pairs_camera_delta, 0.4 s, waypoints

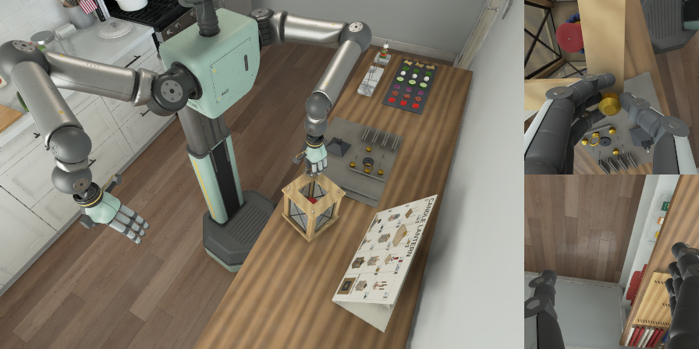R -403 147 880, 6 61 79, 97 16 -20, 126, tips 0 -75 145, 23 74 147, 0 74 147, -23 74 147. L 193 -23 1220, 7 60 80, -54 -65 53, 19, tips 0 18 144, 23 -5 146, 0 -19 147, -23 -12 146. Base. Camera 1188, -6 -60 -80

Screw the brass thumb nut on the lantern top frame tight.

R: position x=+0 y=+0 z=+0 index index_x=+0 index_y=+0 index_z=+0 middle middle_x=+0 middle_y=+0 middle_z=+0 ring ring_x=+0 ring_y=+0 ring_z=+0 | L: position x=+0 y=-4 z=+3 rotation rx=+2.1 ry=+20.2 rz=+26.7 grip=-17 thumb thumb_x=+0 thumb_y=-16 thumb_z=-5 index index_x=+0 index_y=+5 index_z=-2 middle middle_x=+0 middle_y=+10 middle_z=-3 ring ring_x=+0 ring_y=+9 ring_z=-3 | base forward=+0 left=+0 turn_left=+0.0
